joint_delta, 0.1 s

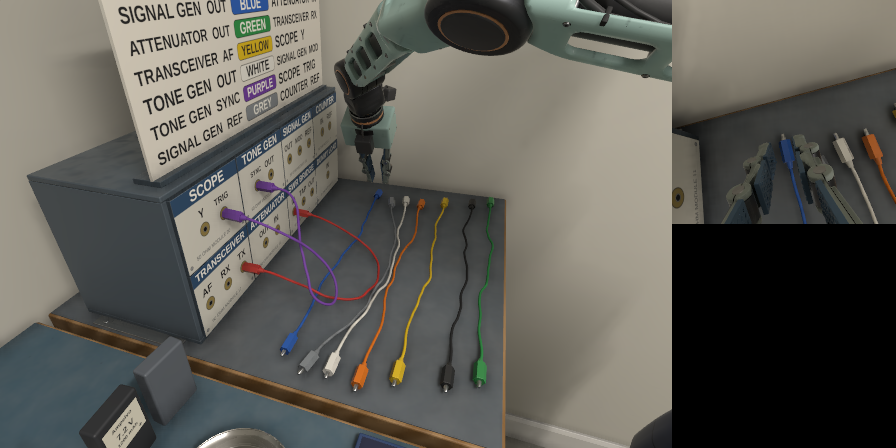R joints -18 76 -57 69 39 43 46, 685 -240 67, 15 -48 -87, -95 -31 1, 22. Torso joints 442. Camera 235 477 440, 54 -67 -51, -79 -62 -3

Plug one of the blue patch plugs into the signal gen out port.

R500499503504501493497500
